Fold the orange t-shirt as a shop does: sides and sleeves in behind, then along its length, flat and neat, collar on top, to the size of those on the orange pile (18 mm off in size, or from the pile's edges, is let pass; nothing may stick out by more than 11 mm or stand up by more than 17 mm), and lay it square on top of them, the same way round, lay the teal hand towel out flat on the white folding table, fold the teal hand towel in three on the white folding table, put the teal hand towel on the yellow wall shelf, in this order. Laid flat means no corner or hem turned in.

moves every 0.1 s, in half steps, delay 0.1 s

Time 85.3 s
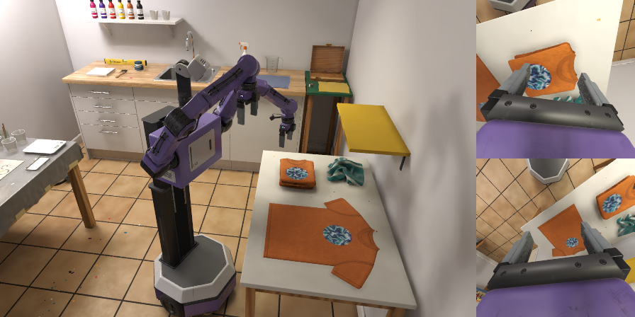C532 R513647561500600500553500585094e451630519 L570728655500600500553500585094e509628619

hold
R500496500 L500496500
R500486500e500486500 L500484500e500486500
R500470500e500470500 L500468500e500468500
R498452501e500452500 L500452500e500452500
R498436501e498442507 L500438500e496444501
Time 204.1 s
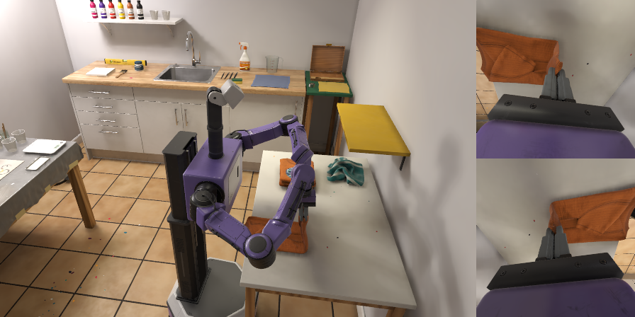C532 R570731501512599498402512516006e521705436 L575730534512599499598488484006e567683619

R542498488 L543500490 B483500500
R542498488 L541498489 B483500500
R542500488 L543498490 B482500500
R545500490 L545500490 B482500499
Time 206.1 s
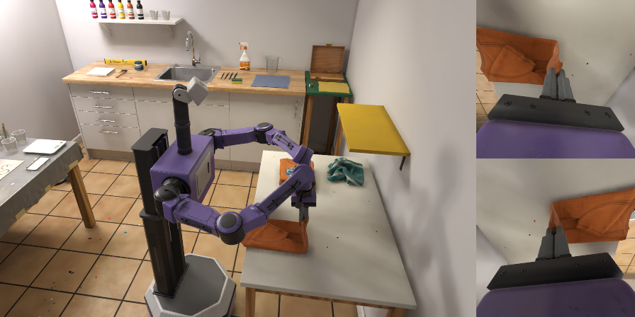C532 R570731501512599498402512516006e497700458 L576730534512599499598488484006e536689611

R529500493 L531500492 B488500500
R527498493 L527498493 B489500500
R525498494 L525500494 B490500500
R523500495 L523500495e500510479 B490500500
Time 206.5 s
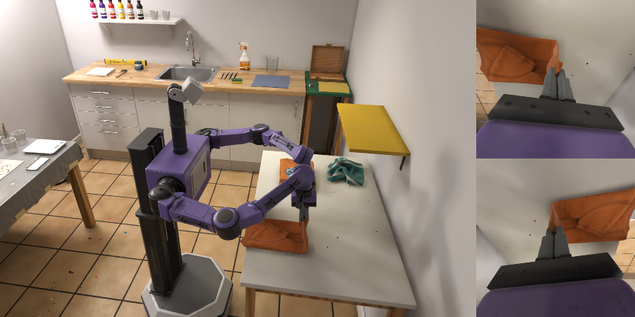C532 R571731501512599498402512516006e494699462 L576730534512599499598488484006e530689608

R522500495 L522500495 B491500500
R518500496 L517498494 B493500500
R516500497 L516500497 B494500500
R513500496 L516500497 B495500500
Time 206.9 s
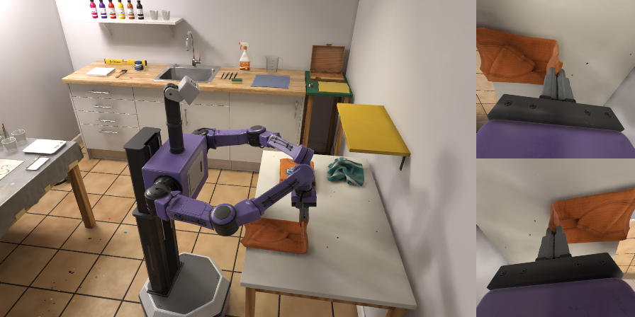C532 R571731501512599498402512516006e492698466 L576730534512599498598488484006e527691605

R511500496 L511500496 B496500500
R508498498 L508498498 B497500500
R506500498 L506500498
hold
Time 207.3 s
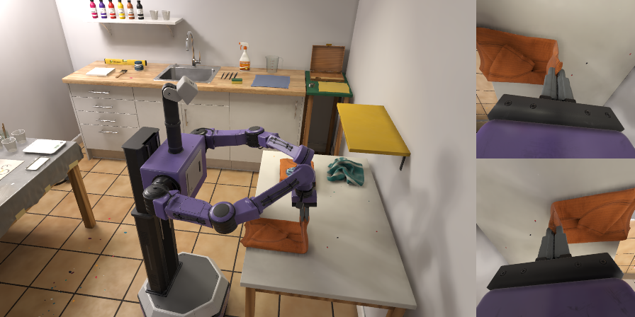C532 R571731501512599498402512516006e491698468 L576730534512599498598488484006e525691604

hold
hold
hold
hold
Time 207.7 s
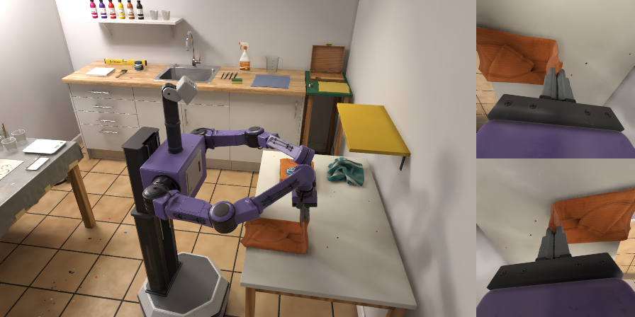C532 R571731501512599498402512516006e491698468 L577730534512599498598488484006e524691603

R494500502 L494500502
R490500501499500498500 L490500503499500498500
R480502504 L480502504499500496500
R473502507499500496500 L473502507
R461504508498500494500 L461504508498500494500
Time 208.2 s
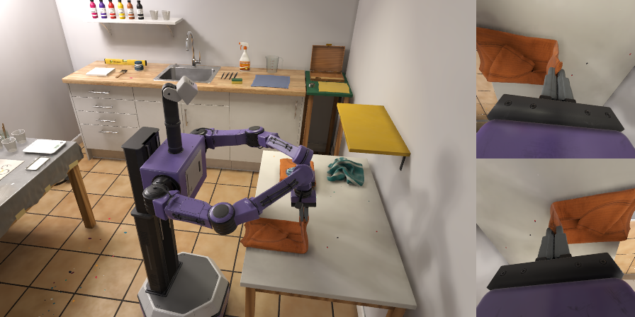C532 R570731501513599498402513516006e490698466 L575731534513599498598487484006e525691605

R454506508500498494500 L452508509498498494500
R449512510500498494500 L447514511500498494500e505502547
R447518511500498494500 L444520510500498494500e503504543
R447526511498500494500 L444526510500500494500e503510541
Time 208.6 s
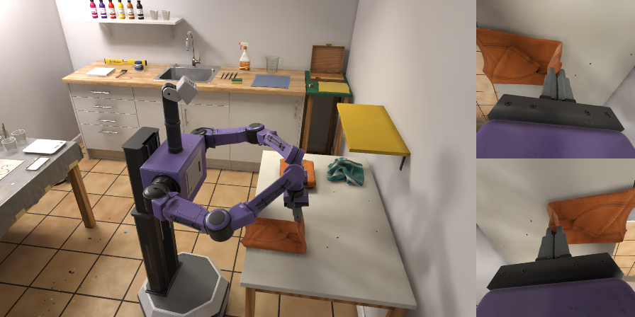C532 R563732502516599498403516515006e487701460 L569732535516599497598484485006e526690613

R447532511498500494500 L446532509498500494500
R446536509 L446536509
R446538509501500496500 L446538509499500496500
R448540508501500496500 L446540509501500496500
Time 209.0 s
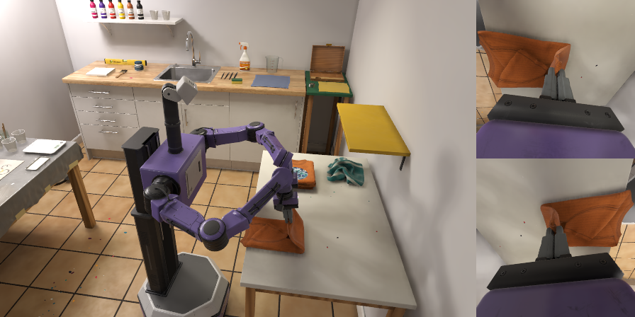C532 R555737504520598497403520515006e482706454 L560736537520598497597480485006e526692619

R448542508501500496500 L448540508500500494500e501512523
R448540508499500496500 L448540508e501518523
R450540508499500496500 L451540510499500496500
R450540508499500496500 L451540510499500496500
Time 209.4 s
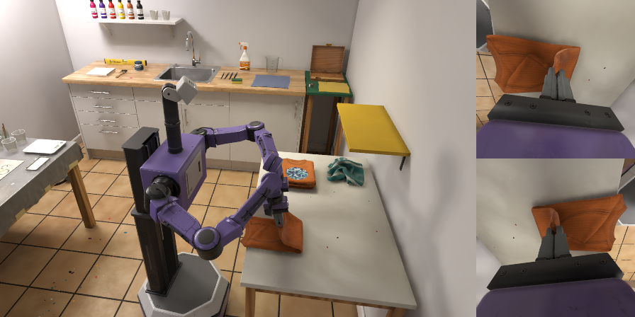C532 R546743505523597497404523515006e477711449 L551743538523597497596477485006e526693623

R452542509499500496500 L452540509499500496500
R454540508499500496500 L452540509501500496500
R454540508499500496500 L454540508
R454540508 L454542508501500496500e501518510
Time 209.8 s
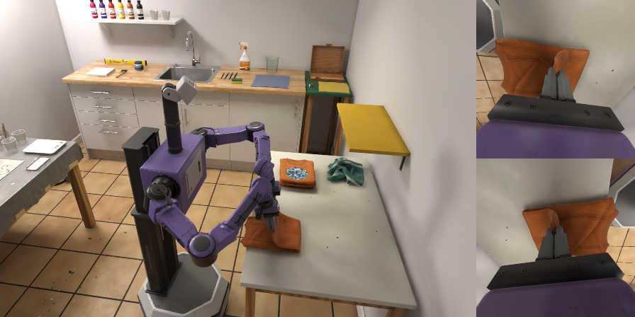C532 R539750507525597496404526515006e473716445 L544750540525597496596475486006e526695626

R454540508499500496500 L456542508
R456542508 L456540508499500496500
R456540508501500496500 L458540507
R460538507 L458538507499500496500
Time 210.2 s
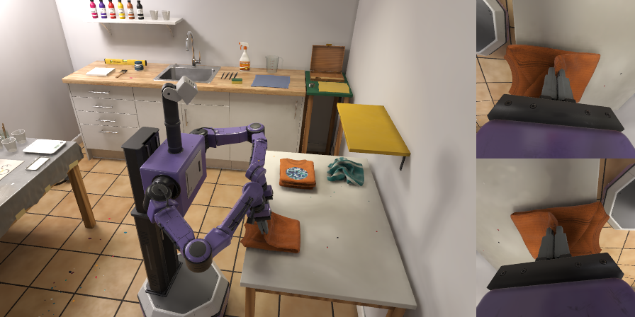C532 R531756508527596496405528514006e469719443 L536756541527596496595473486006e526698627

R462536506501500496500 L462536506
R466534505 L464532505
R468532504499500498500 L468530506499500498500e501520496
R472528505e484518495 L472528505e501518497
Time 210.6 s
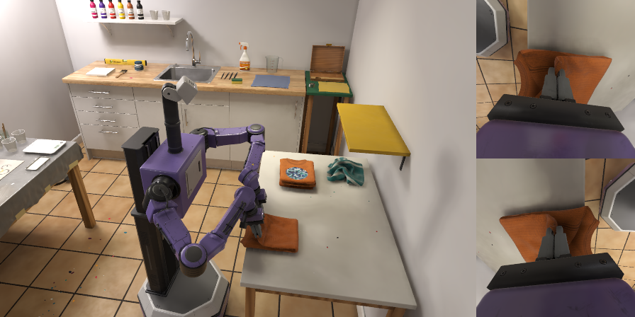C532 R525762509529596496406530515006e465723441 L530762542529596496595471486006e526699627

R474526504499500498500 L474526504
R478524505 L478524503499500498500
R482520504 L482520502
R486514502 L486516502
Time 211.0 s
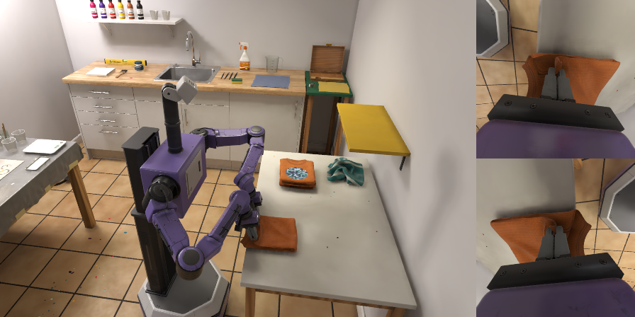C532 R521767510530595496406531514006e462725440 L526767543530595495594470486006e526702627

R490510501 L490510501
hold
L498502501
hold
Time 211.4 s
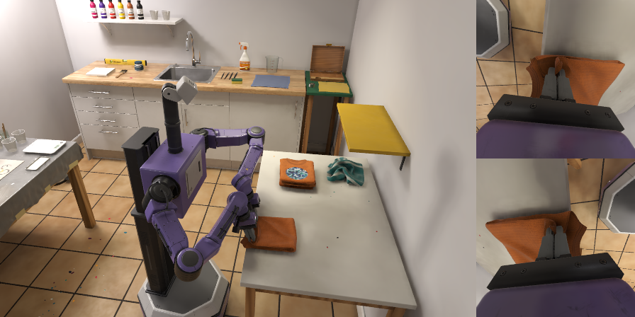C532 R519769510531595495406531514006e461726440 L524769543530595495594470486006e527702626

hold
R498502501
R496502499 L498502501
R494504500 L496504499499502498500
R489506499500500500497 L492506501
R488506502 L492506501
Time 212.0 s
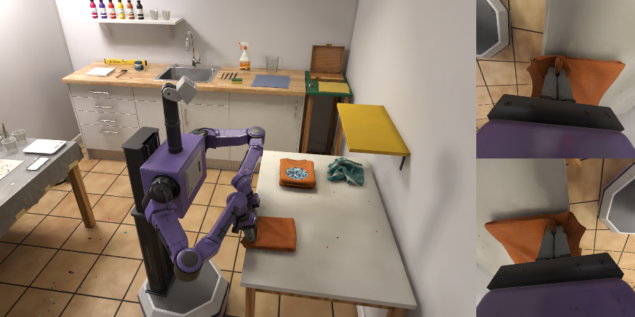C532 R518769510530595495406531515006e461726440 L524769543530595495594469486006e527703626

R488506502500500500508 L490506501502500499505
R488506502 L490506501
R490506501500500500513 L490504501500500500507
R490504501 L492504501
